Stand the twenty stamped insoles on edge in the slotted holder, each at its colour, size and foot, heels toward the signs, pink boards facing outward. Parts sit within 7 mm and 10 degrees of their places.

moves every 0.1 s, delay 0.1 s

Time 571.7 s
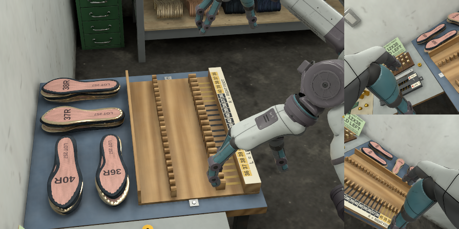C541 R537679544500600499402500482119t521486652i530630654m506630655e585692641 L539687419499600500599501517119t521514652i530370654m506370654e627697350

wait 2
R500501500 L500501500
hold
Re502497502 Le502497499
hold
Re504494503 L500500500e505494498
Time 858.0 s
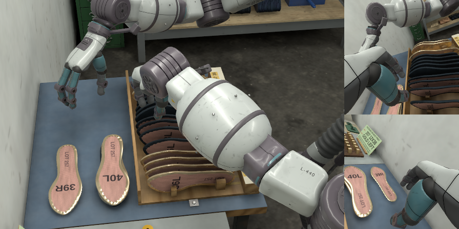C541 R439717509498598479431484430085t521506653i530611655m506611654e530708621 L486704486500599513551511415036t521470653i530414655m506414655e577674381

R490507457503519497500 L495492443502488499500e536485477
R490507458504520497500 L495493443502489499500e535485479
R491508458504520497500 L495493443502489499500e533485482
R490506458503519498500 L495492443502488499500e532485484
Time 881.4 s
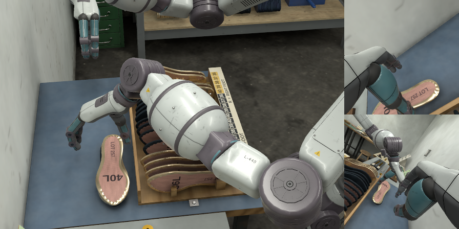C541 R442697539505591458513458410036t522530653i530586655m506586654e526706618 L452731486499600500600501507110t521507653i530377655m506377655e557687401

hold
hold
hold
hold
R500500500 L500502499500500501500
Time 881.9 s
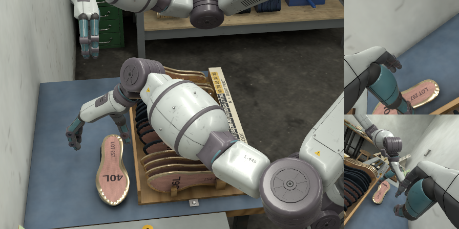C541 R442697539505591458513458410036t522530653i530586655m506586654e526706618 L452731486499600500600501507110t521507653i530377655m506377655e557687401

L501506498
L501515499
L500522500
L500527500
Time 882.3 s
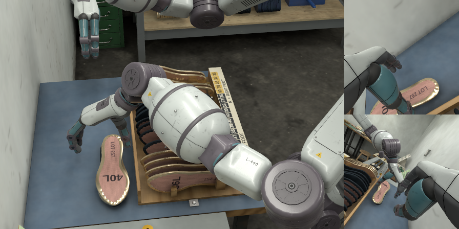C541 R442697539505591458513458410036t522530653i530586655m506586654e526706618 L452735486498600500600502507110t521507653i530377655m506377655e558688401

L500526500
L501522500e503507502
R500500500 L500516500e502503501
L497508500
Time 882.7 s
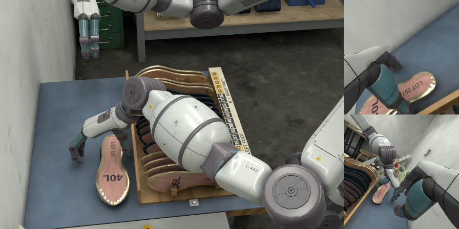C541 R442697539505591458513458410036t522530653i530586655m506586654e526706618 L452745485498600500600502507110t521507653i530377655m506377655e560693402

L493503499
L491500499
L491500499
L492500499
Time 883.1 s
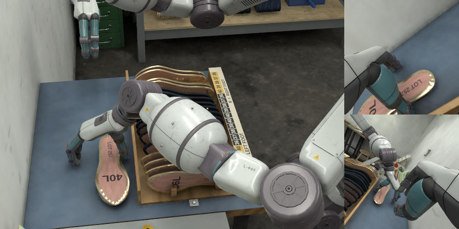C541 R442697539505591458513458410036t522530653i530586655m506586654e526706618 L449746485498600500600502507110t521507653i530377655m506377655e559693404

L492499498
L497497499
L502495501
L503496501
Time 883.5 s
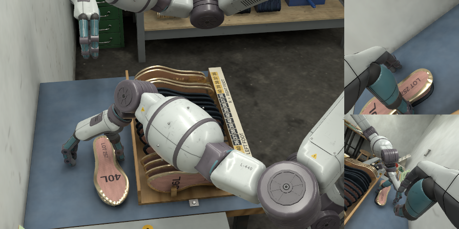C541 R442697539505591458513458410036t522530653i530586655m506586654e526706618 L447746485498600500600502507110t521507653i530377655m506377655e558693405

hold
hold
hold
Re499497505
Re499489518
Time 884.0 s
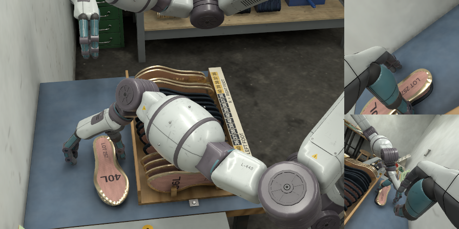C541 R442697539505591458513458410036t522530653i530586655m506586654e526706618 L448745485498600500600502507110t521507653i530377655m506377655e558692404

R500500500e499482528
Re499477531
Re499477529
Re499476527
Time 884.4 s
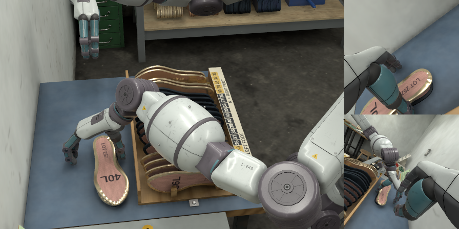C541 R442697539505591458513458410036t522530653i530586655m506586654e526700627 L448745485498600500600502507110t521507653i530377655m506377655e558692404

Re499475525
Re498474524
Re498473522
Re498474520
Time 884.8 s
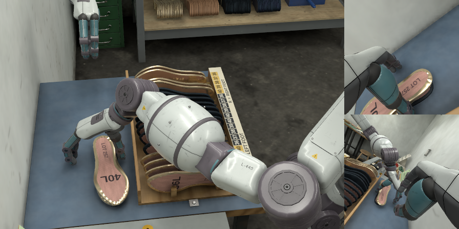C541 R442697539505591458513458410036t522530653i530586655m506586654e525689637 L448745485498600500600502507110t521507653i530377655m506377655e558692404

R500499500e498472517
Re499478513
hold
hold
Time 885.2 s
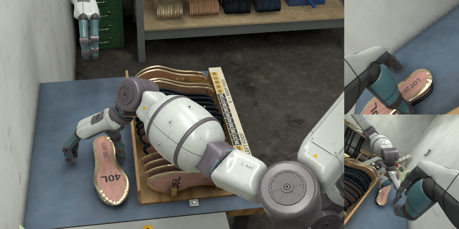C541 R442697539505591458513458410036t522530653i530586655m506586654e524679644 L448745485498600500600502507110t521507653i530377655m506377655e558692404

L500500500
hold
hold
L502499500500497501500t500496500i500502500m500503500
R500500501 L503498500500494501500t500495500i500504500m500505500
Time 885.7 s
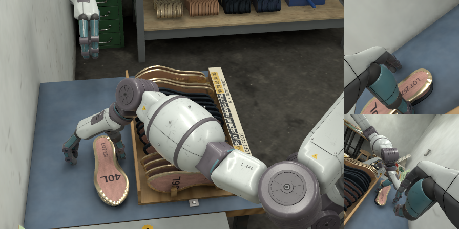C541 R442697539505591458513458410036t522530653i530586655m506586654e524678645 L448745485498600500600502507110t521507653i530377655m506377655e558692404

L504499500500492501500t500495500i500504500
L503499501500492501500t500495500i500504500m500505500
L504499501499493501500t500495500i500504500m500505500
L503498501499493501500t500495500m500505500
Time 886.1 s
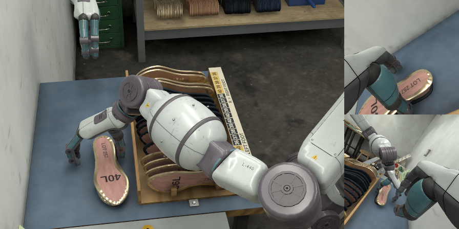C541 R442697539505591458513458410036t522530653i530586655m506586654e524678645 L449744485496600500599504517098t521501653i530382655m506383655e558694405

L503499501t500496500i500503500m500505500
L503500500t500496500i500503500m500505500
L503500500t500496500i500503500m500505500
L504500500t500496500i500503500m500505500
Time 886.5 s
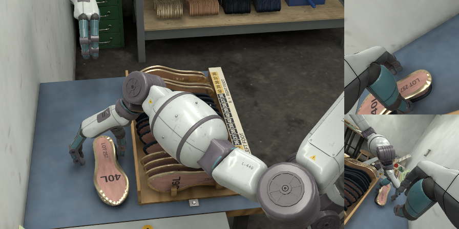C541 R442697539505591458513458410036t522530653i530586655m506586654e524678645 L450744485496600499597505523087t521495653i530386655m506389655e558695406

L504500500t500496500i500504500m500505500
L503500500t500496500m500505500e500497497
L503500500t500496500i500504500m500505500
L503499500t500496500i500504500m500505500
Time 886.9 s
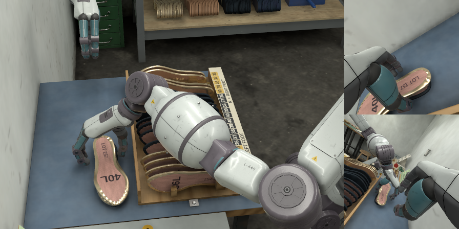C541 R442697539505591458513458410036t522530653i530586655m506586654e524678645 L452744485496600499597505523077t521491653i530391655m506395655e559695405

L502500500t500496500i500504500m500505500
Lt500496500i500504500m500505500
Lt500496500i500504500m500505500
R500500500500500499500 Lt500496500i500504500m500505500
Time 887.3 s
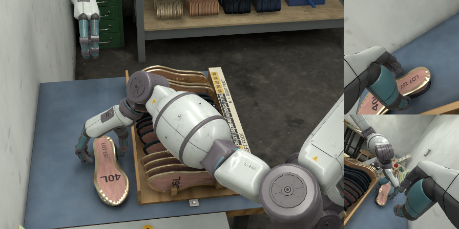C541 R442697539505591458513458410036t522530653i530586655m506586654e524678645 L453744485496600499597505523067t521486653i530396655m506402655e559695405

Lt500496500i500504500m500505500
Lt500496500i500504500m500505500
Lt500501500i500505500m500500499
Li500505500
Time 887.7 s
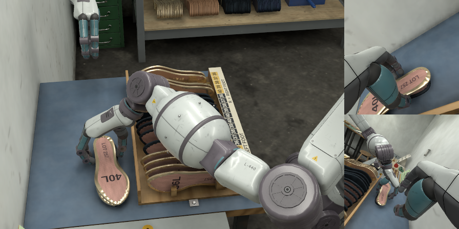C541 R442697539506591458512458410036t522530653i530586655m506586654e524678645 L452744485496600499597505523059t522483653i530401655m506406655e559695405

Li500506500m500499500
Li500506500
Li500506500
L500498500t500498500i500501500
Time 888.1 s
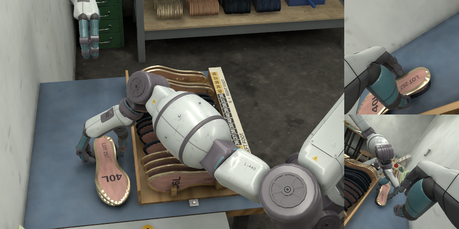C541 R442697539506591458512458410036t522530653i530586655m506586654e524678645 L452744485496600499597505523058t522484653i530407655m506405655e559695405

L500488500t500489499i500505499m500503499
L500475500t501481498i500510498m500506499
L500461500t502477497i500514497m500507498
L500456501e491481496
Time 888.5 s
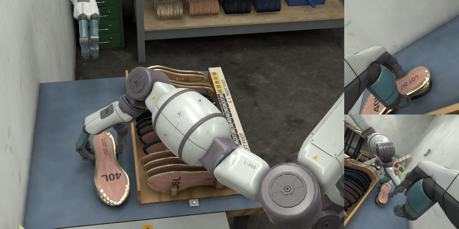C541 R442697539506591458512458410036t522530653i530586655m506586654e524678645 L452739485495600499597505523054t521482653i530408655m506407654e558693404

L499469500t502477496i500518496m500506499
L500488500
hold
hold
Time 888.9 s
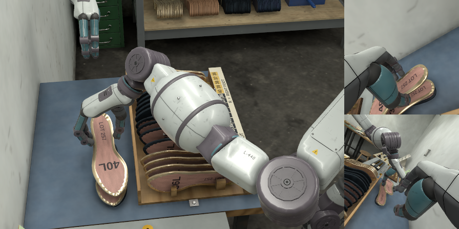C541 R442697539506591458512458410036t522530653i530586655m506586654e524678645 L453727485495600499597505522051t521480653i530408655m506410654e556688403

hold
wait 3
R500500500
hold
hold
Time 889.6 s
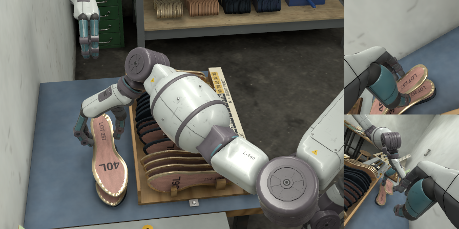C541 R442697539506591458512458410036t522530653i530586655m506586654e524678645 L453727485496600499597505523051t521480653i530408655m506410654e556688403

R500500500500500501500 L502488500501507500500
R500500499 L505477499502514500500
L506475498503518501500
L507483499503520501500
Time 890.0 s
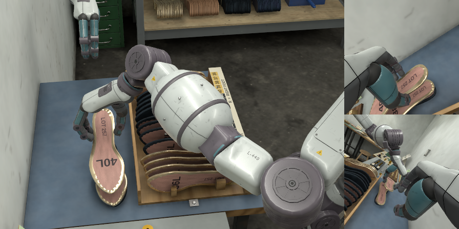C541 R442697539505591458513458410036t522530653i530586655m506586654e524678645 L454721485495600501599505510051t521480653i530408655m506410654e557686400

L506488498503520501500
L505489498503519501500t503478497e513488482
L505491499503519501500e512488483
L506492499503520501500
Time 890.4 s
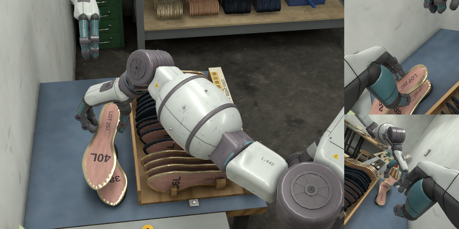C541 R442697539505591458513458410036t522530653i530586655m506586654e524678645 L456716485494600505598506483051t521480653i530408655m506410654e562681393

L507494498503520501500
L506493498504519502500
L506494498504519502500
L506494498504519502500
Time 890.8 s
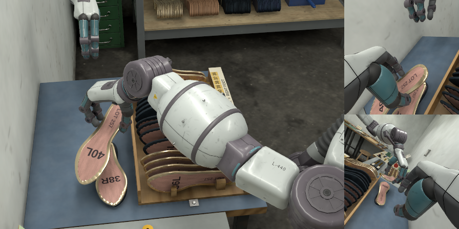C541 R442697539505591458513458410036t522530653i530586655m506586654e524678645 L459714485494599510590510457051t522480653i530408655m506410654e567678388

L507494498505519502500
L507494498506518503500
L507495498506518504500
L507495497507518504500e509501494
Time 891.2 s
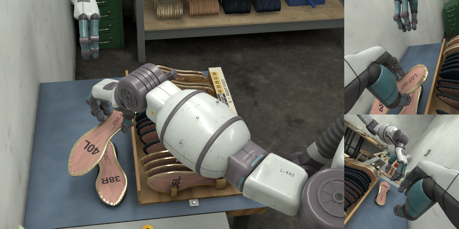C541 R442697539505591458513458410036t522530653i530586655m506586654e524678645 L462711484493598518575517436051t522480653i530408655m506410654e571677385

L508496497508517505500
R500499497499500500500 L508497497509516505500
R503497479495500500500 L509497498510516506500
R505495460491501500500e496512486 L508497497511515506500
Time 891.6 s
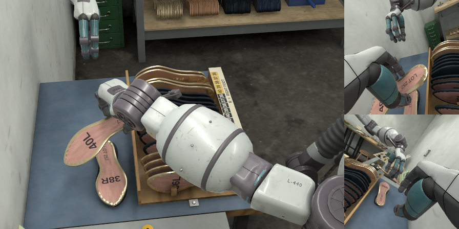C541 R442697538505590457513457411036t522530653i530586655m506586654e524679645 L465709484491595530555530422051t522480653i530408655m506410654e575679383

R506494449488501500500e495516481 L508499497512514507500
R505492448488501500500e495518478 L508499496513513507500
R506493448487501500500e496521475 L508499497513512507500
R506493448487501500500e497522473 L508499497513511507500
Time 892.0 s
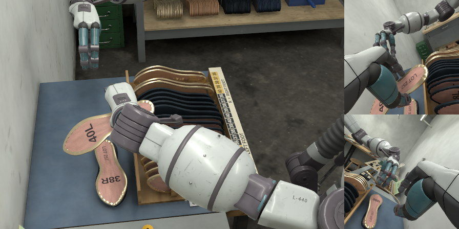C541 R445694517506582443511443419036t522530653i530586655m506586654e522684637 L469708483489587548535548420051t522480653i530408655m506410654e579687384

R506493449487501500500e497522471 L508500498514511507500
R506495452488501500500e498521471 L508501497514511507500
R504496469 L507501498514512508500
R501498488 L507499498513511507500
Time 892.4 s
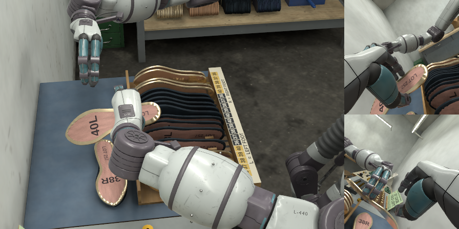C541 R448691496505571430510430429036t522530653i530586655m506586654e521693626 L472707483488575565517566427051t522480653i530408655m506410654e583697389

R500500500499500500500 L505501500508507504500
L502500501
hold
hold
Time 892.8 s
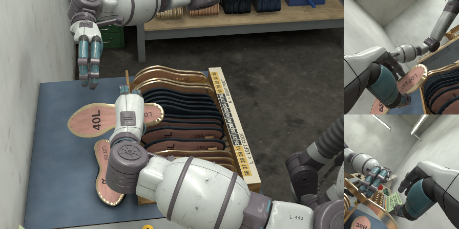C541 R448690495505571429510429430036t522530653i530586655m506586654e521694624 L473707483490567573507574433051t522480653i530408655m506410654e582703393

hold
hold
R500508506499506495500
R500515511498511489500
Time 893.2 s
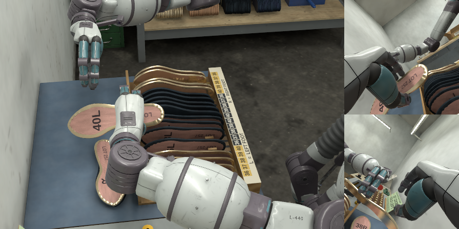C541 R448690495505571429509429430036t522530653i530586655m506586654e521694623 L474707483490568573507574433051t522480653i530408655m506410654e582703393

R501520514497513486500
R500517513497512487500
R501512508498508492500
hold
